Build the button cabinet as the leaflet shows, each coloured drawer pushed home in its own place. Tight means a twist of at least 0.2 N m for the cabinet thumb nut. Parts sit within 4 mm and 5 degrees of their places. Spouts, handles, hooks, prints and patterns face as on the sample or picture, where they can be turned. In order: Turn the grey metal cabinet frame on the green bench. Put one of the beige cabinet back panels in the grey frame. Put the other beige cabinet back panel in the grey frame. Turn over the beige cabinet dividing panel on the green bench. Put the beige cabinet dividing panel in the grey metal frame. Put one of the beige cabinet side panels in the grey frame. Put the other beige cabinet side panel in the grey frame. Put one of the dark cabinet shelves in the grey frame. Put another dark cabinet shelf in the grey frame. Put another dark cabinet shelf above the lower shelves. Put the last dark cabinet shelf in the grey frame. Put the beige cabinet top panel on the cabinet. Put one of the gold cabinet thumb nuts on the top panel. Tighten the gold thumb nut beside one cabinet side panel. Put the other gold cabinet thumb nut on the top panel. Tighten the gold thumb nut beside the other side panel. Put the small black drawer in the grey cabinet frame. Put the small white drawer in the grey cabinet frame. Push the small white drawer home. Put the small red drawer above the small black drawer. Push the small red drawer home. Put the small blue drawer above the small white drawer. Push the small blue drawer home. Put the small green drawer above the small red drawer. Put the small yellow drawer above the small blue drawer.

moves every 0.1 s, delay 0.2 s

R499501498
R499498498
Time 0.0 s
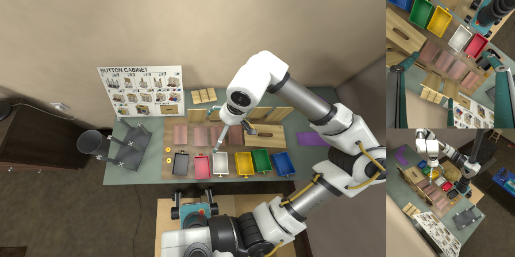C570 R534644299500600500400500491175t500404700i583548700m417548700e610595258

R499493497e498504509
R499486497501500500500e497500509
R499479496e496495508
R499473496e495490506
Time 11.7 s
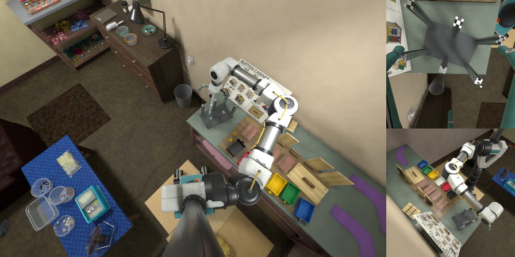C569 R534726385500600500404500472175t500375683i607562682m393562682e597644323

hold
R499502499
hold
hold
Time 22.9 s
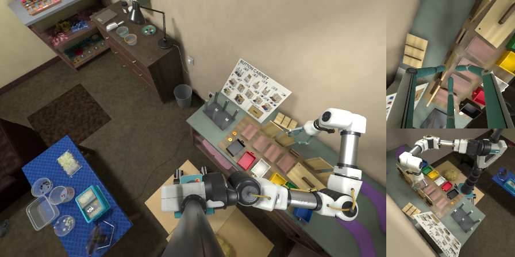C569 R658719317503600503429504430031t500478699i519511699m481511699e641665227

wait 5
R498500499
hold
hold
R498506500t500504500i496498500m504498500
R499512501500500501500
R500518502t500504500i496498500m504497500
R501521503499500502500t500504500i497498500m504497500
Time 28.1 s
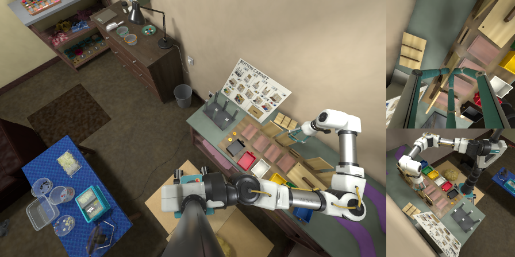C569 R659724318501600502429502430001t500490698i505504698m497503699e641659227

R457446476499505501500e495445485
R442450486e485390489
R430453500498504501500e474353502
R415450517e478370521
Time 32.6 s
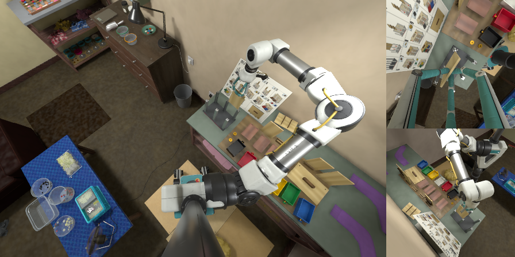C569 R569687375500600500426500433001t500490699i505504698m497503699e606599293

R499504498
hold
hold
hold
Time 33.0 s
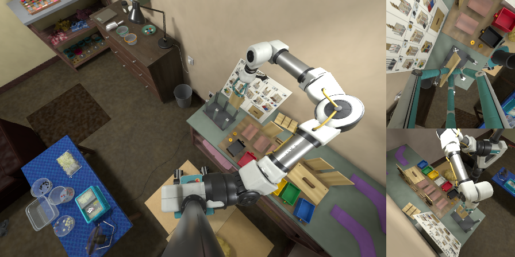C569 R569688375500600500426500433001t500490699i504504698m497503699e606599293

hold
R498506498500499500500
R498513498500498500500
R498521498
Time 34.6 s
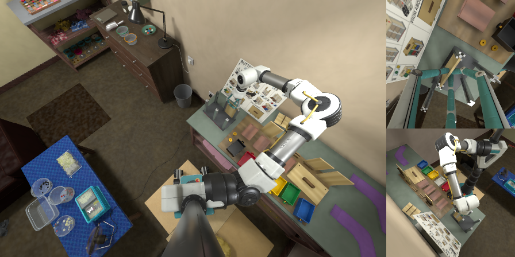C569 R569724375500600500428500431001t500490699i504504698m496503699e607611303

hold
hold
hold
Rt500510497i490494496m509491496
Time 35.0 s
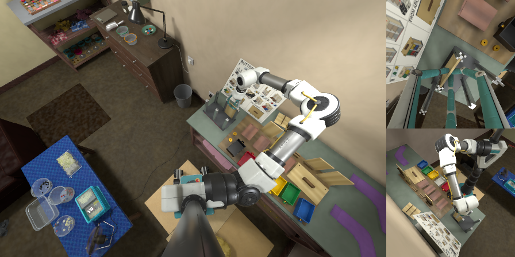C569 R569726375500600500428501431001t500490699i504504697m496503699e607612304

R499502498t500499500i500500501m500500501
Ri501500500m499500500
Rt500499500i501500500m499500500
Rt500499500i501500499m499500499
Rt500498499i502501499m498501499
Rt500491500i510505500m488506499
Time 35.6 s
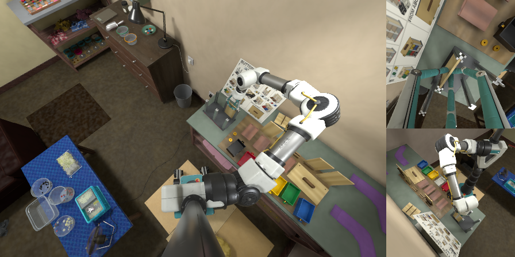C569 R570727375500600500428500431005t500487699i506505698m494504700e607613304

Rt500489500i512506501m486507500
Rt500494501m490505501
Ri504502501
hold
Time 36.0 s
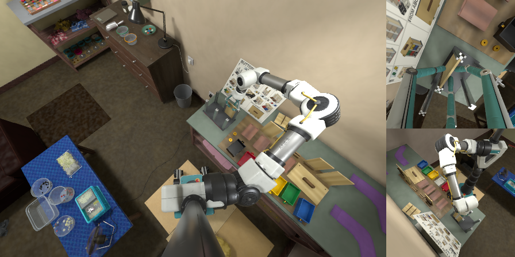C569 R570727375500600500428500431029t500477699i516510698m482510699e607613304

R498499499i501500501
hold
hold
hold
R499492498
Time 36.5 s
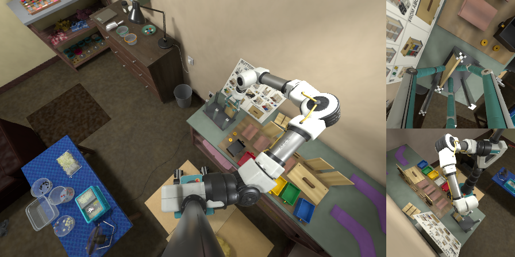C569 R569726375500600500428500431032t500478700i519511700m480511700e607612304

R500482496
R504466486500500499500
R511455473501499499500
R522453457
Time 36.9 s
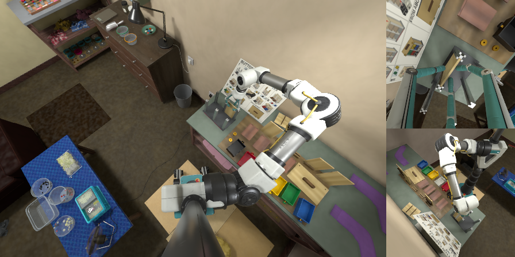C569 R569724375500600500428500431032t500478700i519511700m480511700e607612303

R535459445501499499500e544501440
R548472440e552516433
R557486441500499499500e553531432
R557497448e548541439
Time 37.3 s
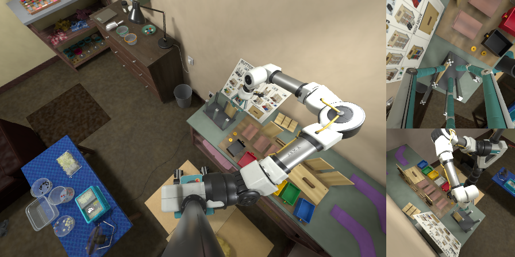C569 R576710364501600502428502430032t500478700i519511700m480511700e616606288

R553504455e542550446
R548507461e536557453
R543508466499500498500e525544460
R540508468e513519463
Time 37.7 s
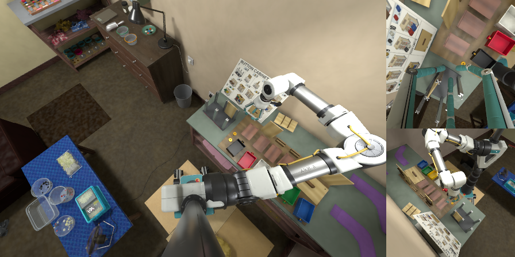C569 R594707348501600503429503430032t500478700i519511700m480511700e632617267

R539507469e502490463
R543507466e495474461
R553508460500499499500e492472455
R563509454e492478451
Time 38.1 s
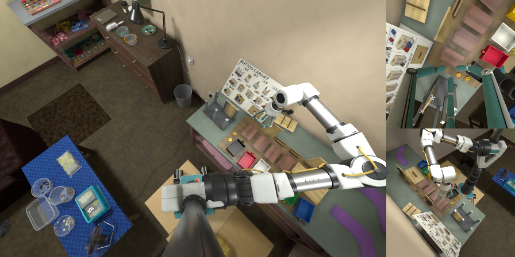C569 R607709338502600503429503430032t500478700i519511700m480511700e637624253

R570509450
R572509448
R572509447
R572508447500500499500
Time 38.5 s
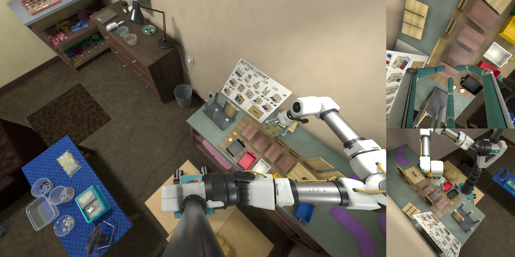C569 R626712326502600503430504429032t500478700i519511700m480511700e634614236

R572506447
R572504448
R572503448
R573502448500500499500e504517485
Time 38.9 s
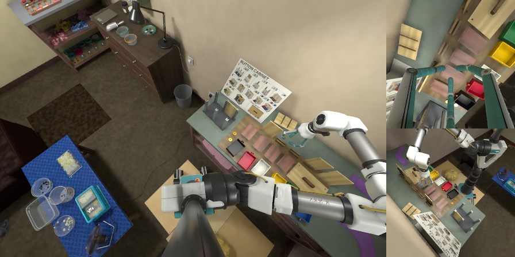C569 R649714310502600503430504429032t500478700i519511700m480511700e630612222

R573501448e506521489
R572501448e509524494
R571501449
R564503454
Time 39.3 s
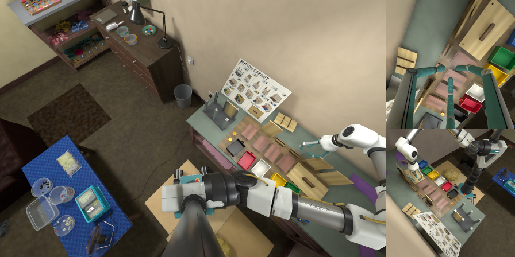C569 R673715294502600503430504429032t500478700i519511700m480511700e629614213

R551507462
R536511473
R519511484
R508509493
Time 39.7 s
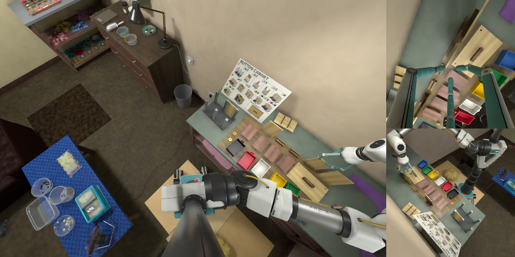C569 R694716280502600503430504429032t500478700i519511700m480511700e630619211

hold
hold
R499501498
hold
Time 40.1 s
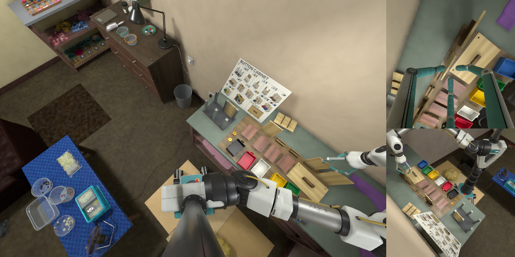C569 R699719276503600503430504429032t500478700i519511700m480511700e631622212

hold
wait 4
R499506500t500505500i495497500m505497500
R500512501
R501518503499501501500t500505500i495497500m505497500
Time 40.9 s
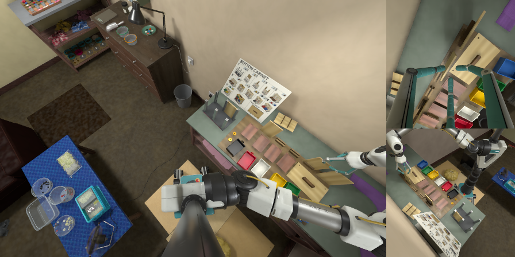C569 R699719276503600503430504429031t500478700i519511700m481511700e631622212

R501521504499501502500t500505500i495497500m505497500
R500518503t500505500i495497500m505497500
R500513502t500505500i495497500m505497500
Rt500505500i495497500m505497500
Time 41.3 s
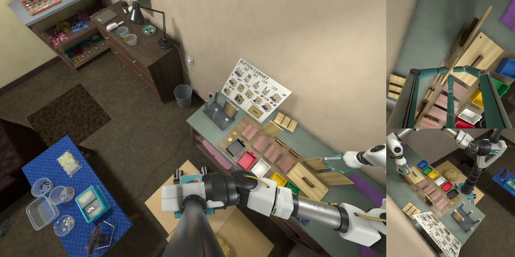C569 R700725277502600502429503429015t500486700i512507700m488507700e632624214

Rt500501500i495497500m505497500
Ri500499500m505497500
Rm505496499
Rt500510497i491494496m507495496
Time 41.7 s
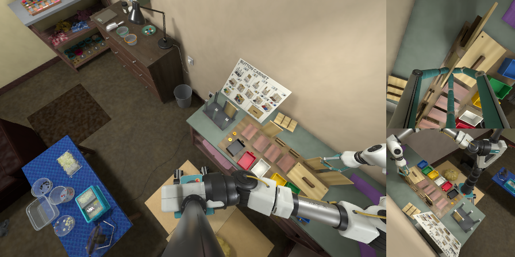C569 R700727278501600502429502429006t500488700i506505700m493504700e633625215

Rt500517494i481489491m516490491
Rt500522491i475485487m522486487
Rt500520492
R498500498
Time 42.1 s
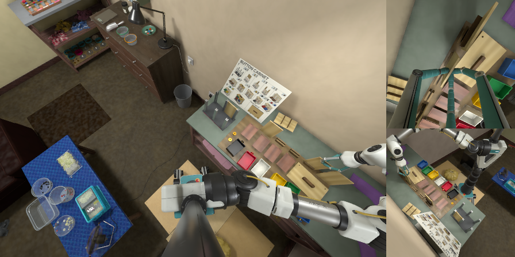C569 R700727278501600502429502429001t500490699i505504699m496504699e633625215

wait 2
R499491498
R497482500
R489468505
R476459512500501500500
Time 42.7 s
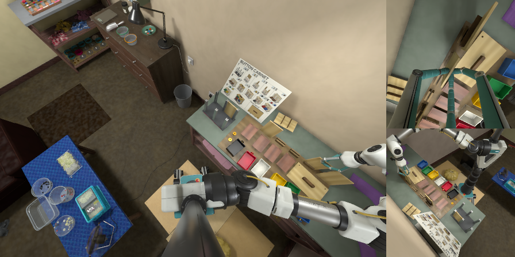C569 R700727278501600502429502429001t500490699i504504699m497504699e633625215

R458458523e497486506
R442463533499502501500
R432469540
R427473543499502501500
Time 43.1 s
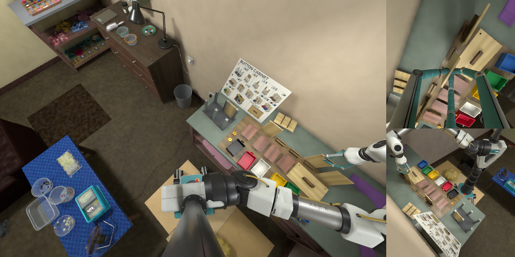C569 R694716281502600502429503430001t500490699i504504699m497504699e630619214

R425474543
R425474543500502501500
R425474544500502501500
R425474544500502501500e504493530
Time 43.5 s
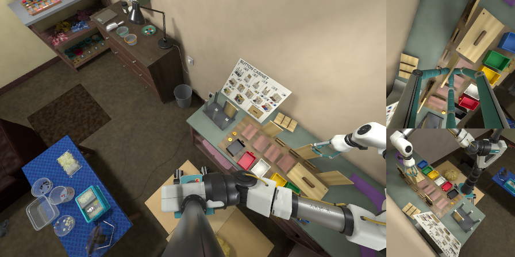C569 R673706295502600501427502431001t500490699i504504699m497504699e627611215

R425473544
R426472545500501501500
R428470545500501501500
R429469546500501501500
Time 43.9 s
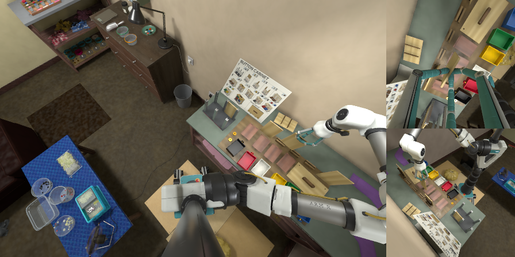C569 R649698309501600500426501433001t500490699i504504699m497504699e626605221

R430468547
R431466548500501501500
R432465549
R432465550
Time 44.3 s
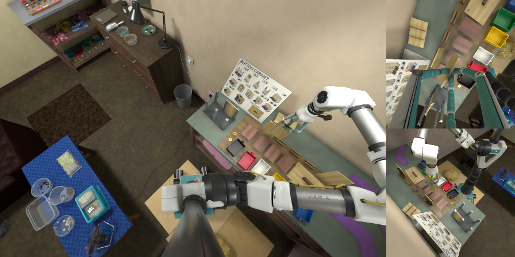C569 R627688324501600500425501434001t500490699i504504699m497504699e626601233

R432469553
R432474554
R432481557e474490570
R432489560e478502574
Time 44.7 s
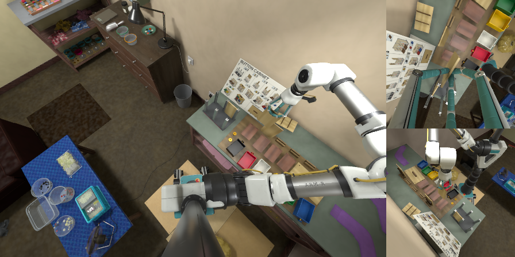C569 R607677340501600499425500434001t500490699i504504699m497504699e620593251

R434498562e480514577
R435505563e479522579
R436509563e477530579
R437512563e475537579
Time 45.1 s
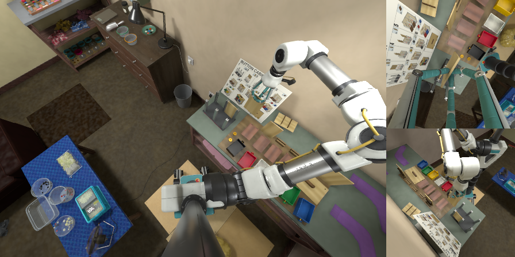C569 R586672359501600499425500434001t500490699i504504699m497504699e611589273

R438513563e469540577
R440515560e463539571
R451519549e467537558
R463523535e475531542
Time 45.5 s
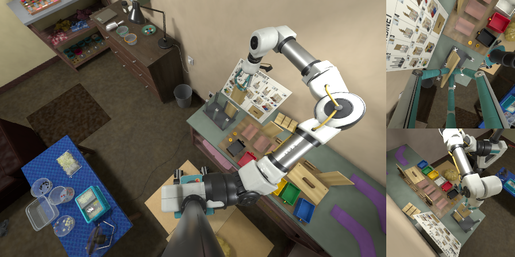C569 R567675379501600499425500434001t500490699i504504699m497504699e601597296

R478521519
R489516508
R495509501
hold
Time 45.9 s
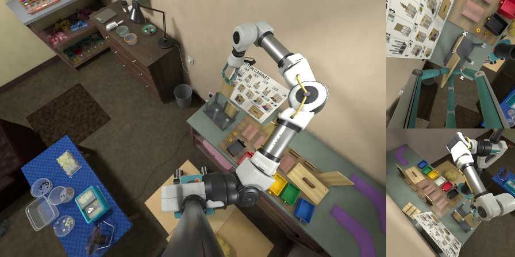C569 R554681393501600499425500434001t500490699i504504699m497504699e592605310

hold
hold
hold
hold
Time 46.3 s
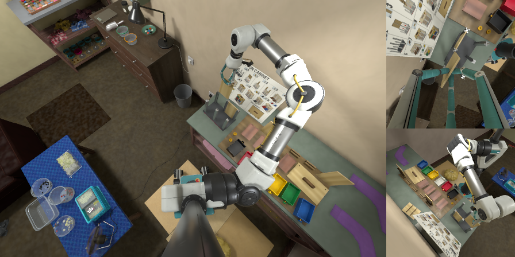C569 R553684394500600500425500434001t500490699i504504699m497504699e592606312

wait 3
R498504499501501500500
R498507499501501499500
R498509499
R498508499
R498507499
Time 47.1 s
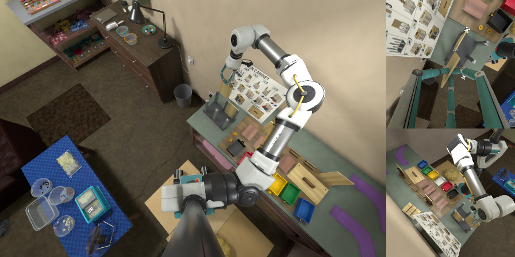C569 R553685394500600500424501435001t500490699i504504699m497504699e592606312

R499506499
R499505498
R499504498
R499504498
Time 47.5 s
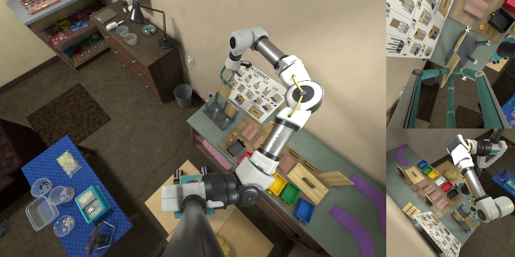C569 R553687394501600501424501435001t500490699i504504699m497504699e592607312

R498504498
hold
hold
hold
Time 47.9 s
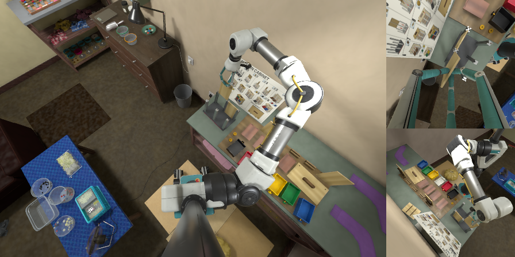C569 R553688394501600501424501435001t500490699i504504699m497504699e592607312

hold
R499506498
R499513498
R499521498
R499527499
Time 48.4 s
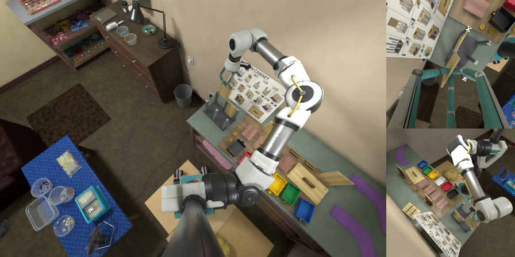C569 R553689394501600501424501435001t500490699i504504699m497504699e592607312

R499538499
R498547499e504527513
R499556498e505531514
R499559498e504533515
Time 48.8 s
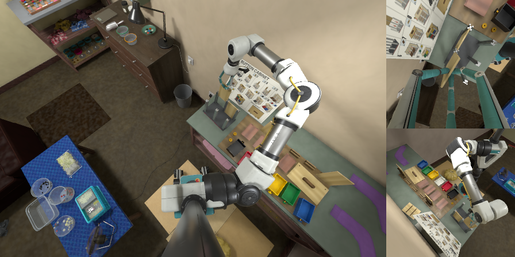C569 R553697394501600501424501435001t500490699i504504699m497504699e592610314

R499556498e502530514
R499550497e502529513
R499538498
R499527498
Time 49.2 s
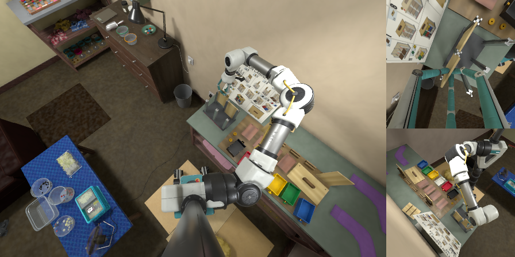C569 R553715394501600500424501435001t500490699i504504699m497504699e593617317

R498517498
R498511498
hold
hold
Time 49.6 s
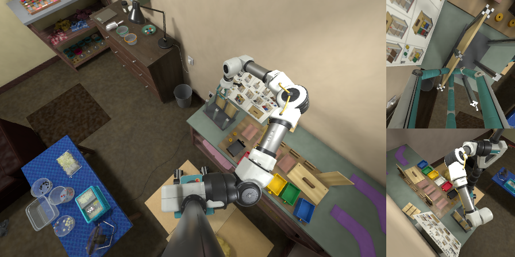C569 R553725394501600500424501435001t500490699i504504699m497504699e594622319

R499503498
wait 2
Rt500510497i488493495m511493495
R499502499t500500501i500500501m500500501
Rt500499500i501500500m499500500
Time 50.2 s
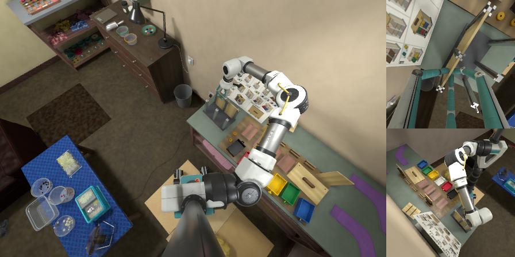C569 R553726394501600501424501435001t500490699i504504699m497504699e594622320

Rt500499499i501500499m499500499
Rt500499499i501500499m499500499
Rt500498500i502501500m498501500
Rt500491500i510505500m489505500
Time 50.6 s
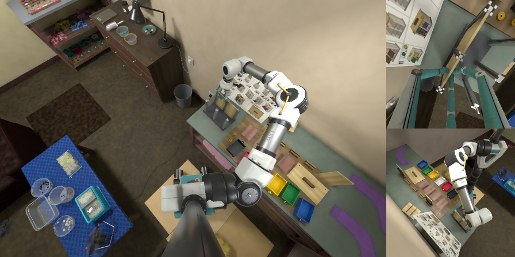C569 R553727394501600500424501435006t500488699i506505699m494505699e593622319

Rt500488500i513506500m486506500
Rt500493500i510504500m490505500
Rm496502501
hold
Rt500501500
